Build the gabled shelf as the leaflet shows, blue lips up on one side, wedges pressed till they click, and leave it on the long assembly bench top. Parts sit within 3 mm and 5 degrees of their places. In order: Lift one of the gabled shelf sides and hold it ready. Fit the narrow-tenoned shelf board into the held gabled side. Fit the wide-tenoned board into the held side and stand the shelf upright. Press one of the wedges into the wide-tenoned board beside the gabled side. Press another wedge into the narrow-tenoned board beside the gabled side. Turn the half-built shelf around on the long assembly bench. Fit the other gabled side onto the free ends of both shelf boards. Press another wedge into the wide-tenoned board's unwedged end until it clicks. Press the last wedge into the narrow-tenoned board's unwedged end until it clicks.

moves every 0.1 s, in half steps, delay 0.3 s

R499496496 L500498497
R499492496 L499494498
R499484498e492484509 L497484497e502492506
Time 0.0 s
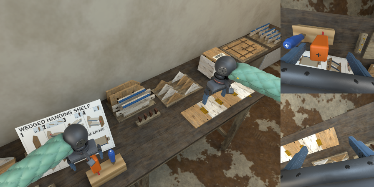C546 R587696428500600500409500458110e687660353 L434713353500600500409500458110e345674265

R499472498e492470509 L499472496e502478506
R499460496e492460509 L499460496e504468507
R499450496e492456509 L500452497e502462509
R499448496e491456511 L500450497e502462509
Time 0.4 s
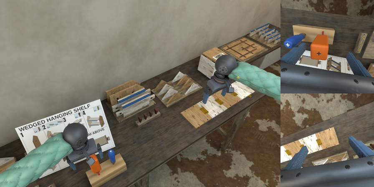C546 R587692428500600500409500458110e687658353 L434709353500600500409500457110e345671265

R499452498e491456511 L499454498e504462507
R499462498e492462509 L497464497e504470507
R499462498e492462509 L499464498e504472507
R499466496e492464509 L500466497e504472507
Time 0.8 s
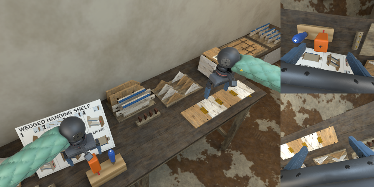C546 R587683428500600500409500458110e687649353 L434699353500600500409500458110e345662265

R499464496e492464509 L499466496e504470507
R499464496e492464509 L499466496e502472506
R499464496e492464509 L499464496e504472507
R499464496e491464511 L500464497e502472509
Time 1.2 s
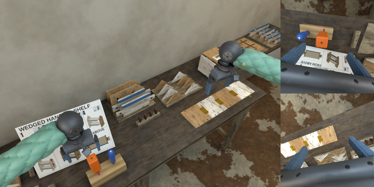C546 R587675428500600500409500458110e687642353 L434692353500600500409500457110e345655265

R500462497e491462511 L499464498e502470509
R499464498e491460511 L499466498e504470507
R497464497e491462511 L499468496e504472507
R499462496e491464511 L499464496e504472507
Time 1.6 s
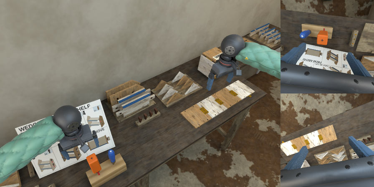C546 R587669428500600500409500458110e687636353 L434686353500600500409500458110e345650265

R499466496e492466509 L499466496e501472507
R499466496e491464511 L500466497e502474509
R499464496e491462511 L500464497e502472509
R499464496e491462511 L497466497e504472507
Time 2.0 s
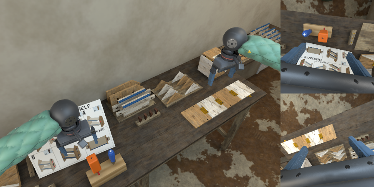C546 R587661428500600500409500458110e687627353 L434678353500600500409500458110e345640265

R499470498e491464511 L497472497e501472507
R499480498e492470509 L499484496e501482507
R499492496
hold
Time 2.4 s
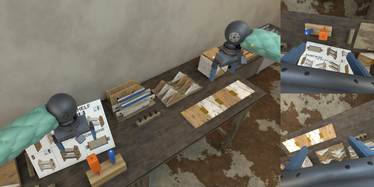C546 R587655428500600500409500458110e687622353 L434672353500600500409500457110e345635265

hold
hold
hold
B500498500
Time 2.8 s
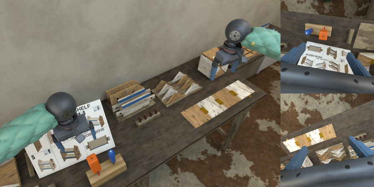C546 R587654428500600500409500458110e687619353 L434671353500600500409500458110e345632265

B502494501
B504487503
B506480505
B508474506
B509468507
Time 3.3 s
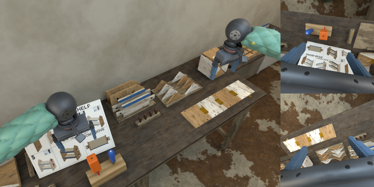C546 R587653428500600500409500458110e688619353 L435671353500600500410500457110e346632265

B511462508
B512458510
B514453511
B515450511
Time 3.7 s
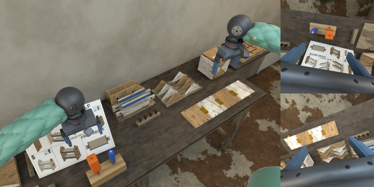C546 R592654437500600500410500456110e694619364 L441671359500600500410500456110e354632270

B515449511
B515448512
B516447512
B516447512
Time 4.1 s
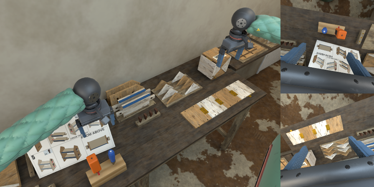C546 R603654455500600500412500453110e709619388 L454671372500600500412500453110e372632281

B514450511
B514453510
L499496496 B513457510
R497494495 B511461509
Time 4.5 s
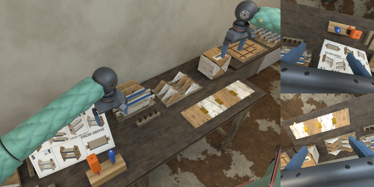C546 R611654471500600500413500450110e717619405 L465671383500600500414500450110e384632288

B510464508
B509471506
B507478505
B505484503
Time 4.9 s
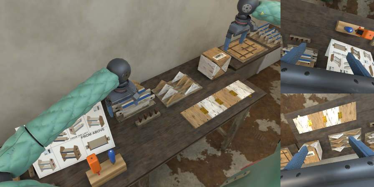C546 R619654489500600500415500447110e729618428 L477671395500600500415500447110e400632298

B502491502
hold
hold
hold
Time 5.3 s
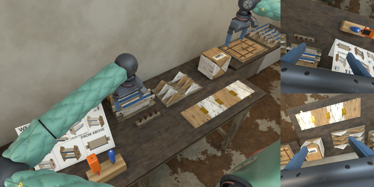C546 R623654496500600500416500446110e732618435 L482671401500600500416500446110e405632301

hold
hold
R502498499 L502498499 E494504
E473520
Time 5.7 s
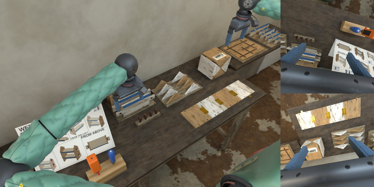C546 R622653495500600500416500446110e732619435 L481671400500600500416500446110e405632302

E444543
E420562
E415565
E433551
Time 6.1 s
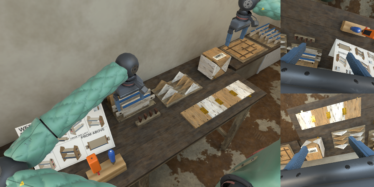C546 R623654496500600500416500446110e732619435 L482671401500600500416500446110e405632302

hold
hold
hold
hold
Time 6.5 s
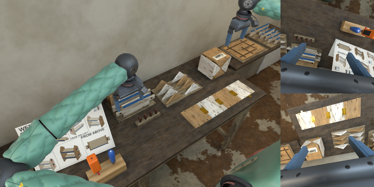C546 R623654496500600500416500446110e732619435 L482671401500600500416500446110e405632302

hold
hold
hold
R474498488495504511500 L503498509512506500500
R443500477489508524492 L507496526525514502492
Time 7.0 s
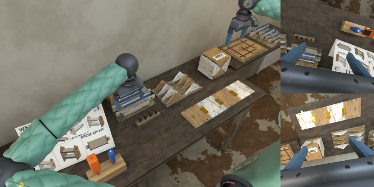C546 R623654496500600500416500446110e732619435 L482671401500600500416500446110e405632302

R406494460481516540500 L511490557543522504500
R375484447470524554486e478494519 L514480588558530507486
R365468443462530559500 L516468604564536511500
R361454445456534560494 L520456613567540515495
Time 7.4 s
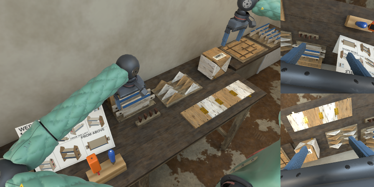C546 R611654491482598492414481452102e731619436 L483670408499598518411508455107e405634301

R371440452451538557500 L523444611566542519500e506518523
R379426462444542557494 L528436611566544524494
R392418475439544553500 L532430604564546530500
R404414490435546548494e479500517 L538432596564546534494
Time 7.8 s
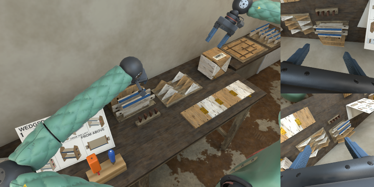C546 R585647482445580476422441481090e729619438 L487663429501583556402513483091e405638303

R415412506431548543500 L543432588563546536500
R426416521429548540494 L550438578560546539494e515522543
R439424534426548537500 L556444568557548544500
R451434549420548534494 L563454558557548549495
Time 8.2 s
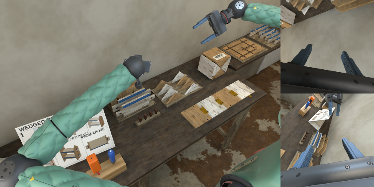C546 R563630479413541472451421536078e726620441 L494650452510551586402489518079e407642309

R466450564421548530500 L565470550554548549500
R475468572419548526494 L570488543552548553494
R483486577418550523500 L571504534549548556500
R493506577418548520494 L572524525547548557494
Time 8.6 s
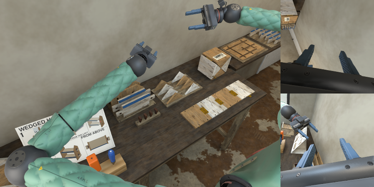C546 R550615490400503497496456590066e722622444 L509639468535517592428441538068e411644319

R502526578414550518500 L570544521546550561500
R509546570415550514494e474490519 L563562517541550562494
R516568563414552511500 L556582513537554565500
R524588551413552505494 L544600510533554567494
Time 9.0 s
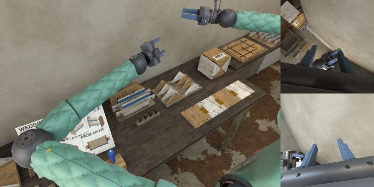C546 R548615506404496529528511595054e720622446 L523643475559507581469410531056e413637327

R529604536415552502500 L529618507530554567500
R534614517416552498496 L516628505526556570495
R539622495416552493500e468486520 L495638504521558571500
R545622475418550490500e466482519 L475640505517558573494
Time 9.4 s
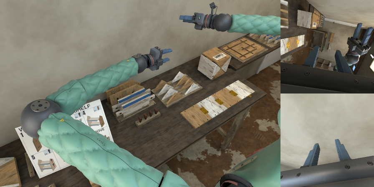C546 R552635520424524560557568546042e716619449 L534666478581526552530405501044e425616346

R552620450420550484500e469486518 L452638504511558574500
R556616432422548478500e465492520 L432632506506558575500
R558604411425546473500e465492520 L409616508500558574500e597498589
R559592398428544467500e465494520 L392600511492556574500e575542575
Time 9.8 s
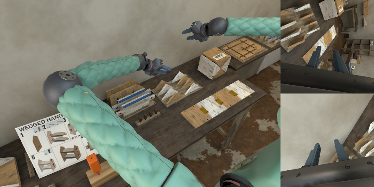C546 R561659518446561559566573484038e713617450 L531694480576559526564430470033e437607359

R560572389433538464500e466496519 L375578512486552577500e559570567
R559554388440532463500e469496518 L361554515482550579500e554580559
R545530412455524471500 L357518519478546578500e558576557
R531512441470514480500 L361486519471540577500e567574558
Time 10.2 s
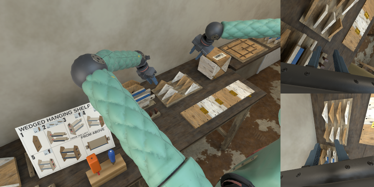C546 R574682499478594528562535430038e709615453 L510718483539592498573468440033e454603375

R515502469485506490500 L372458521468530575500e574572558
R505498489 L389446523470522569500e588562562
L417464525477514554500e592560557
L451498523485508533500e580580550
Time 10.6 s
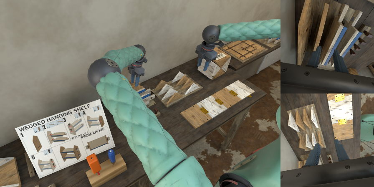C546 R583688482499600500554500416038e706615454 L476719488473592474559495419033e467617387

Re485504509 L470530521492504516500e563600536
Re487506508 L482552517e555606529
L490552512e549598520
L493540507e544592517
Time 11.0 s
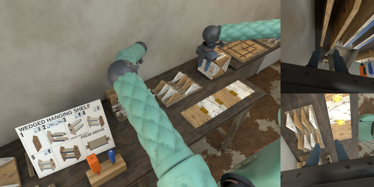C546 R583688482499600500554500416038e706615454 L462717495446576465554500416033e479627394

L497520501
hold
hold
hold
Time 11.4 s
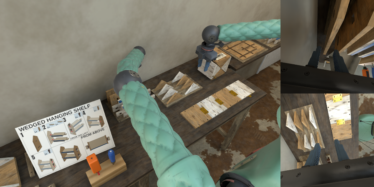C546 R583688482500600500554500416038e706615454 L460725497446576465554499416033e482637396

R499496497
hold
R498496496
R499494494
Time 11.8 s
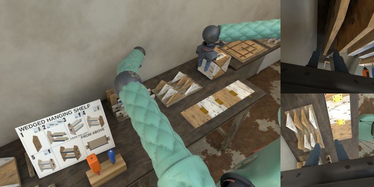C546 R583688482499600500554500416038e706615454 L460725497446576465553500415033e482638396

hold
hold
hold
hold
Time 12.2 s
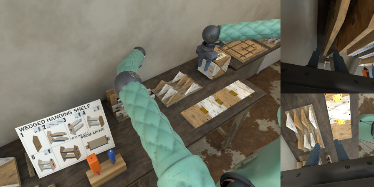C546 R583688482499600500554500416038e706615454 L460726498446576465553500415033e482638396

R498496496 L502522494502500501500
L504546491
L503554492502500501500
L499542494
L500526493
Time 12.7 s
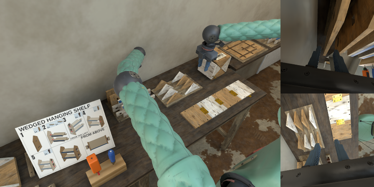C546 R583688482499600500554500416038e706615454 L460727497446577466554500416033e482640396

L499504494
hold
L500496493500500500467
hold
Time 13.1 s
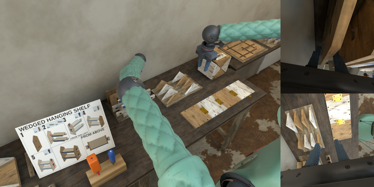C546 R583688482499600500554500416038e706615454 L460738497445576466554501416033e484646396

L501498496
hold
hold
hold
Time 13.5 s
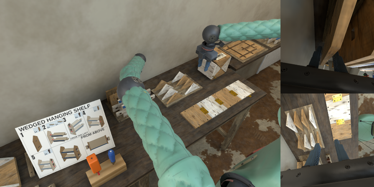C546 R583688482499600500554500416038e706615454 L460737497445576466554501416012e485647396

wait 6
L499494494
L501474496
L501446496
L499416494
L499396494
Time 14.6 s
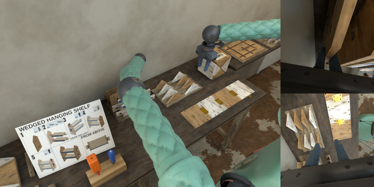C546 R583688482499600500554500416038e706615454 L461737497445576466554501416012e485647396

L499388494
L501388491
L511406472500502500500
L521428449500506500500
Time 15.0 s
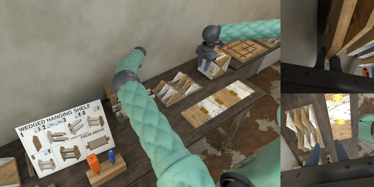C546 R583688482499600500554500416038e706615454 L461719497445576466553501415012e478631394

L526456427500518500500
L533484412500530500500
L535498410498536499500
R498498496 L535498418497536501500e465464465
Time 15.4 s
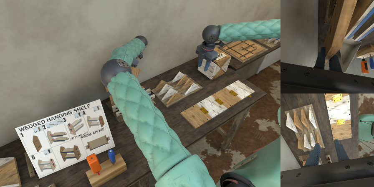C546 R583688482499600500554500416038e706615454 L463702492444577468551501414012e471618389

R479502496 L534500426497536501500e475468472
R455508492 L533500431498536499500
R428512486e420488539 L526500434500536500500
R408516483e401484543 L527502434500538500500
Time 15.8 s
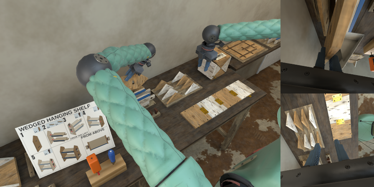C546 R583688482499600500554500416038e706615454 L471700474438576483528501404012e457604377

R398516481 L526500434498538499500
R399516479 L525498435498536499500
R400516481e389502535 L529496438500536500500
R402518482e385500530 L530500439500536500500
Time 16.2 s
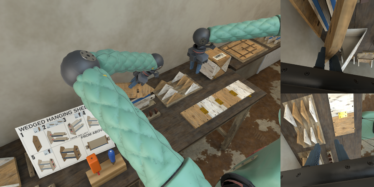C546 R568691480500600500554500416038e691612461 L477701459435576501499501400012e449595368

R400518481 L530502436499538502500
R402518482 L527506436499536502500
R399518482e384514517 L524510437500536500500
R398518481e384514513 L523516436500536500500
